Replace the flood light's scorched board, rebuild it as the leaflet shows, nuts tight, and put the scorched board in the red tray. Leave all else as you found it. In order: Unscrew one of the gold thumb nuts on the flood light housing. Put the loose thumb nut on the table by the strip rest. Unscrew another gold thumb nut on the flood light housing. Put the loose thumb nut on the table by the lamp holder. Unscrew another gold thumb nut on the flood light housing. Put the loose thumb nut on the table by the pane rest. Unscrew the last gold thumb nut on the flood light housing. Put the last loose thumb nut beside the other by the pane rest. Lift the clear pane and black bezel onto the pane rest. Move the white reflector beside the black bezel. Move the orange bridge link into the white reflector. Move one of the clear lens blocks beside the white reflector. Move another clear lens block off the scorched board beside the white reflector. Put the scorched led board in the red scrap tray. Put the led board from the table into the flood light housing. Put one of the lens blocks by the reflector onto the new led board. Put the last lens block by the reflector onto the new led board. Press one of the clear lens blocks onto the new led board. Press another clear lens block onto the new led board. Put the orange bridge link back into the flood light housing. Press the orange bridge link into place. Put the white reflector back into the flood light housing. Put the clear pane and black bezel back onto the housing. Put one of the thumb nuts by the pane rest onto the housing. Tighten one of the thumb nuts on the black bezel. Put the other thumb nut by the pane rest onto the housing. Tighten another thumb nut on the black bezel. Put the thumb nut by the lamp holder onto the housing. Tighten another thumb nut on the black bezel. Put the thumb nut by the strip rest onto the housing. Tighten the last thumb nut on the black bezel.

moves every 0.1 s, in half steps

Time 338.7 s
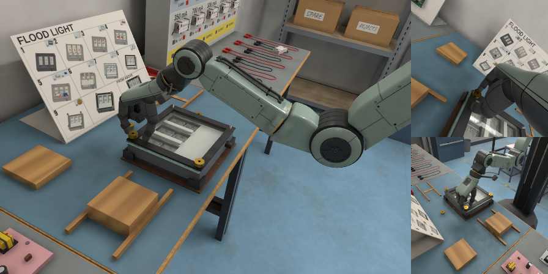C535 R474628430500600500410500543019t520533649i520588651m508552590r487548579e581591391

R513502527i499489498
R479500522i500489498
R455500510i500497499
R453502496i500501500
R468500481i500503501
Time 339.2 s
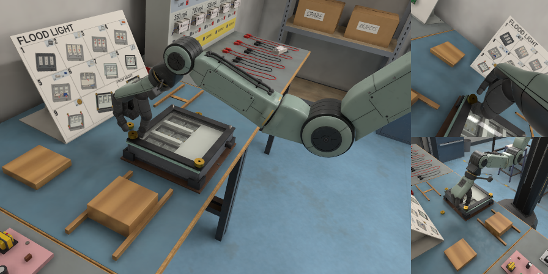C535 R468628432501600500410501543017t516528649i521578650m508552590r487548579e576588394

R480496470
R475498467t506506499
R467500469t508509500
R489498474t507512499
R523500477t503511499
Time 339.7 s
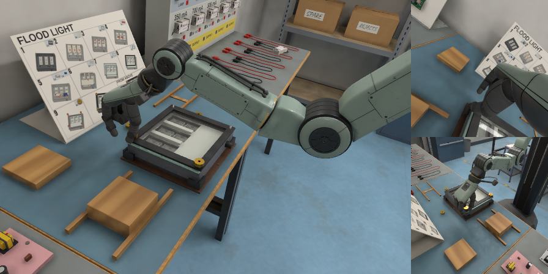C535 R464628425501600500410501543013t521534649i521580650m508552590r487548579e573586391

R544500488t499501500
R547498504t498498500
R532500520t498497500
R518504530t499498500
R526504535
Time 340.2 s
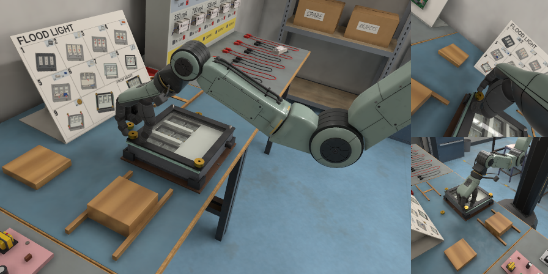C535 R472628428500600500410500543017t520533649i521587651m508552590r487548579e580591390

R535502532i499492498
R513502527i499489498
R481500524i500489498
R475498515i500498500
Ri500501500
